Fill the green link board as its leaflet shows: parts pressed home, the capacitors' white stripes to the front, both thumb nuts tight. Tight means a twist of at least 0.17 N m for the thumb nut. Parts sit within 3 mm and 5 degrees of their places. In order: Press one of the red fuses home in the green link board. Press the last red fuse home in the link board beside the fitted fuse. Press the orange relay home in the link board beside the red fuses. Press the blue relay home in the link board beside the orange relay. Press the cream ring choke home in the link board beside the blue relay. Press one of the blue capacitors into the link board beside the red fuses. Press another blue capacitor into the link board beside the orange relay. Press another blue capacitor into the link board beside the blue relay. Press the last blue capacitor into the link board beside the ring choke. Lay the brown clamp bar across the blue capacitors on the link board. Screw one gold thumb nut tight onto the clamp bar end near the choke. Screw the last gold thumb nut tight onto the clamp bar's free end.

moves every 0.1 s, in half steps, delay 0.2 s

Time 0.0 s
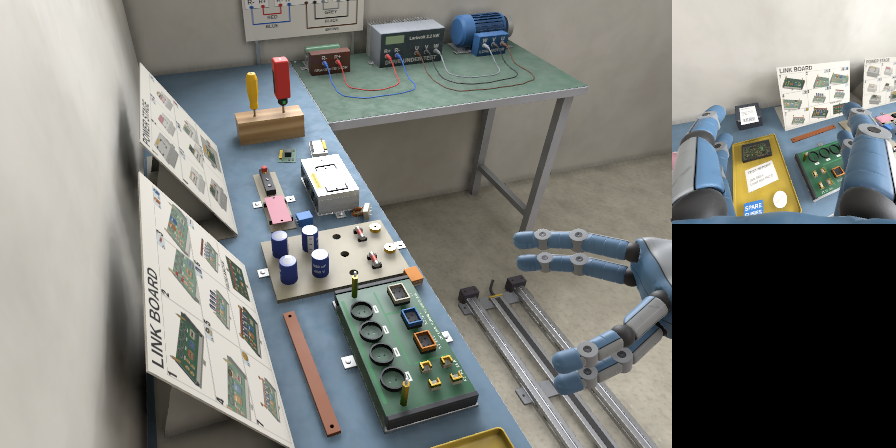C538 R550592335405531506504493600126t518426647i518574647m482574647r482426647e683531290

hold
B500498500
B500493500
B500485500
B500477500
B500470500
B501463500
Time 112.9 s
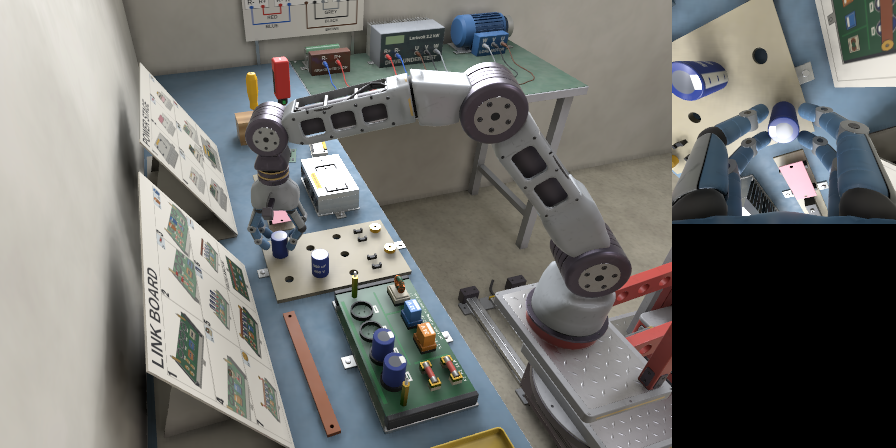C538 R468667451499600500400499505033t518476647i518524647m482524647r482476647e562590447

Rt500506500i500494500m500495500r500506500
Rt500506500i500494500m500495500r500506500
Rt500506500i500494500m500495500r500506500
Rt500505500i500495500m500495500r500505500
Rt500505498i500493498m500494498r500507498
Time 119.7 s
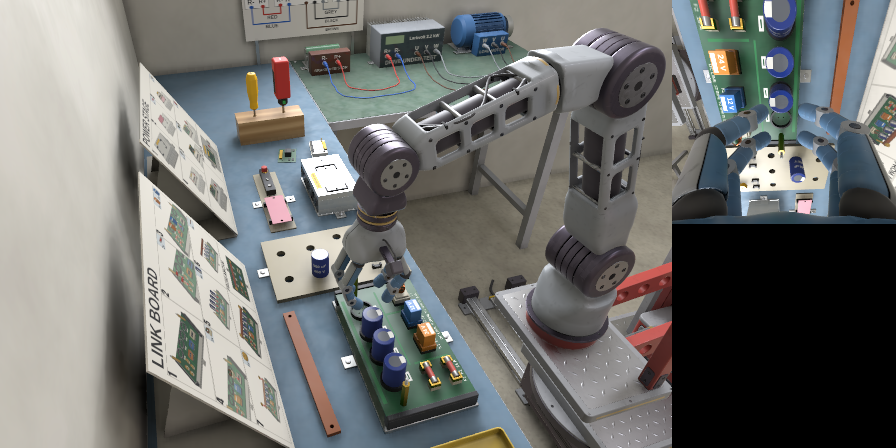C538 R510649399494600500405494469033t518476646i518524646m482524646r482476647e601572433

R454508615496514532500
R457508611496514532500
R463516594497512526500
R472526571495508520500
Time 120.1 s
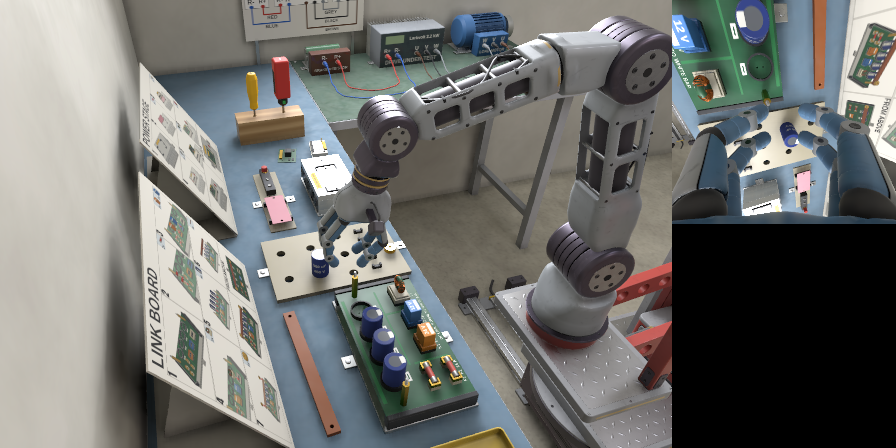C538 R501648421473596498406474479033t518476646i518524646m482524646r482476647e608569440

R483538540498506512500
R494540517499502506500
R497528504
R500510502
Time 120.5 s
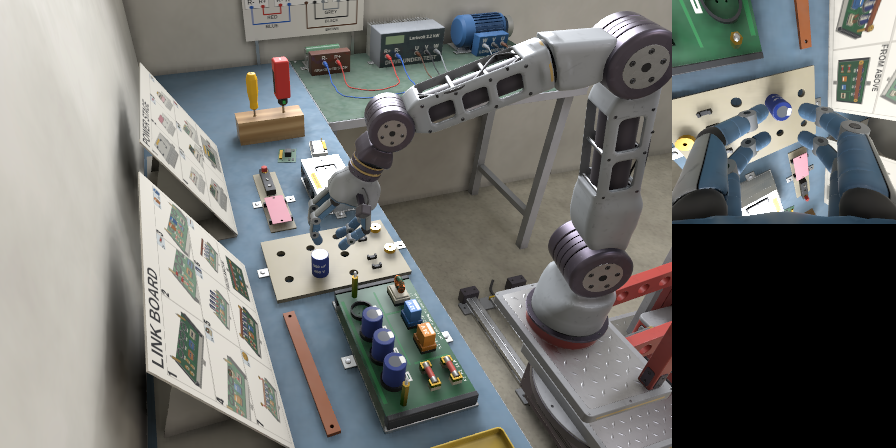C538 R495654437460591498409460487033t518476646i518524646m482524646r482476647e609569442

hold
hold
hold
R498504500501500494500
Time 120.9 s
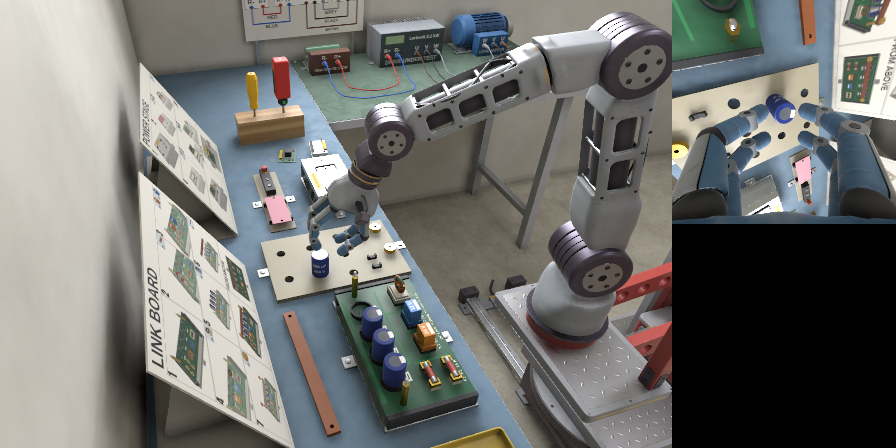C538 R495656437459591498410459486033t518476646i518524646m482524646r482476647e609569442

R494506499502498486500
R486510498503496476500
R482512500504494468500
R480516499505494462500
R480516499503492460500
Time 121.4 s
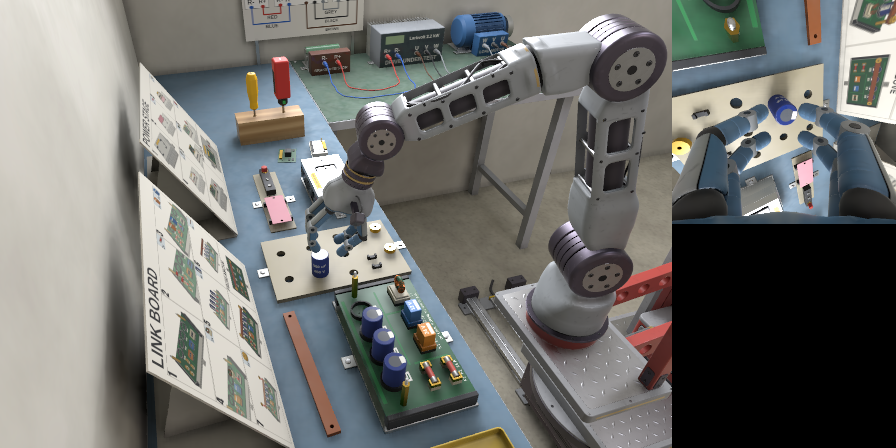C538 R493657437470595499406470484033t518476646i518524646m482524646r482476647e600571442

R484520500502494466500
R488524500501496474500
R494530499502498486500
R496534499
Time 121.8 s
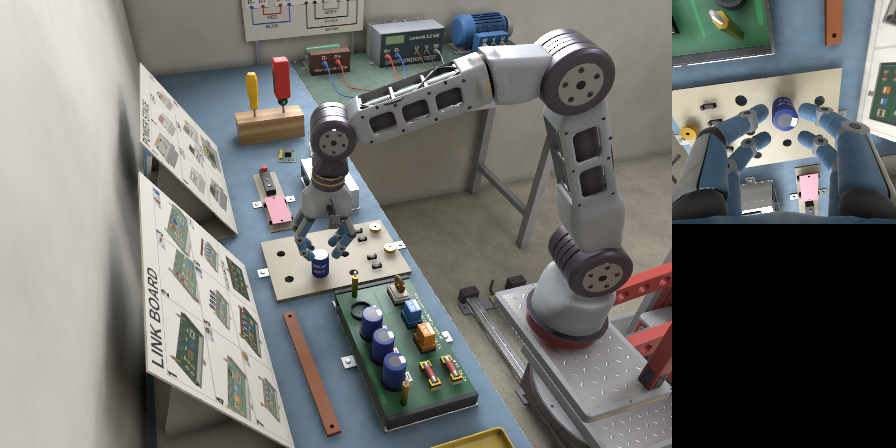C538 R491661437493600500402493480033t518476646i518524646m482524646r482476647e586576441

R500522500
hold
hold
R500500500
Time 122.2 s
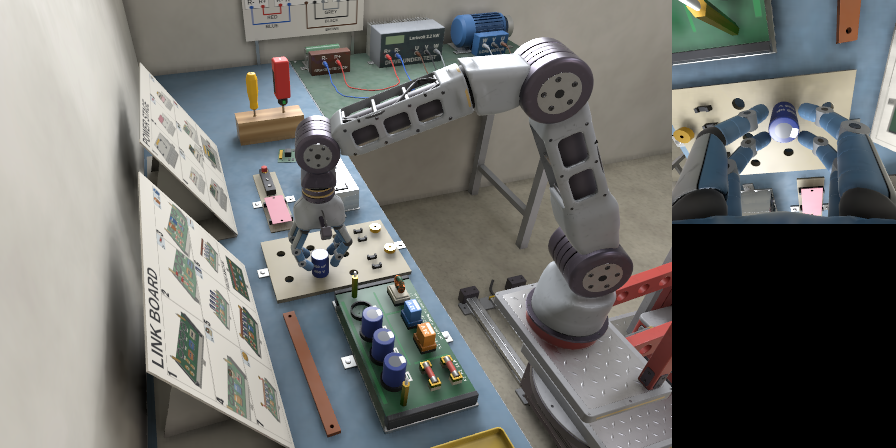C538 R490666437499600501402499479033t518476646i518524646m482524646r482476647e581578441

hold
Rt500503500i500497500m500497500r500503500
Rt500506500i500493500m500494500r500507500
Rt500509500i500494500m500491500r500505500
Rt500504500i500495500m500495500r500505500
Rt500504500i500495500m500495500r500505500
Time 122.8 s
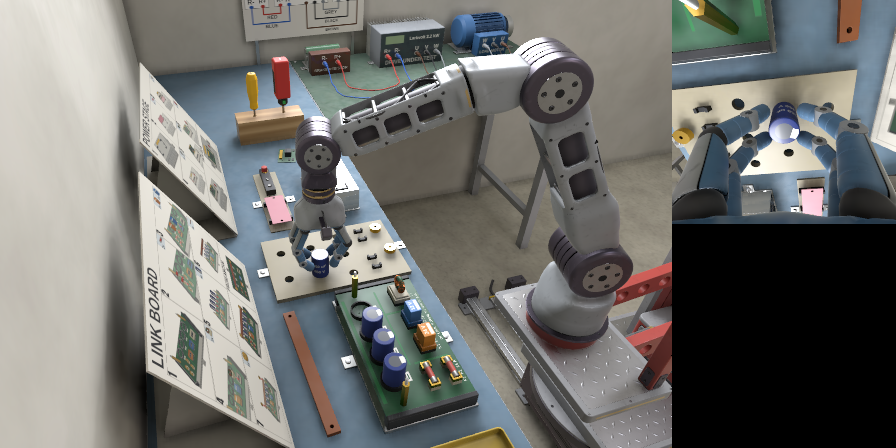C538 R490666437499600501402499479027t518479646i518521646m482522646r482478647e581578441

Rt500505498i500492497m500492497r500509497
Rt500517493i500476489m500476489r500524489
Rt500522489i500470483m500468483r500531483
R500490500t500521489i500471484m500469483r500530483
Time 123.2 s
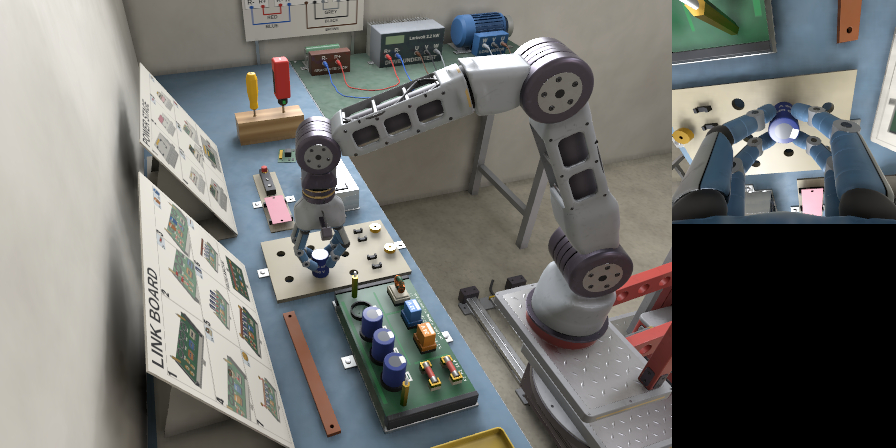C538 R490666437499600501402499479013t518485646i518514646m482515646r482485646e581578441

R500470500t499518490i500474485m500472484r500529484
R502444498500506500500t499516491i500475486m500474485r500527485
R505424493500520500500t499516492m500474486r500527486
R510426483500540500500t499518490i500472484m500470483r500530483
